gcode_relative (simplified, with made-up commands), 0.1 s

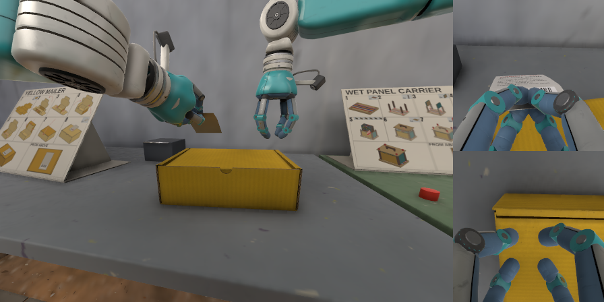R 526 -109 127, 4 -1 -100, -65 76 -3, 30, tips 0 -21 123, 21 0 123, 0 22 123, -22 0 123. L 520 67 168, 92 -28 -26, 0 -68 74, 0, tips 0 6 123, 7 0 124, 0 -6 123, -7 0 122. Base. Head 0 12. Camera 172 0 157, 98 0 -21, 0 -100 0

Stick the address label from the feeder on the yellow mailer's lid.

T1 G91 G1 X0.0 Y0.0 Z0.0 A0.0 B0.0 C0.0 S30.0
T2 G91 G1 X-13.1 Y-18.4 Z-0.8 A0.8 B2.3 C0.6 S0.0
